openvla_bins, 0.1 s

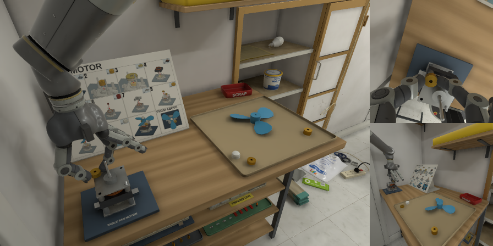R -218 111 542, 5 83 55, 73 -41 55, 20, tips 0 -23 175, 30 120 162, 0 20 177, -30 119 162. Base. Camera 488, -5 -84 -55

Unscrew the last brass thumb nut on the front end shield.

128 128 128 126 93 105 8 128 129 128 128 126 129 128 128 128 128 126 130 128 128 128
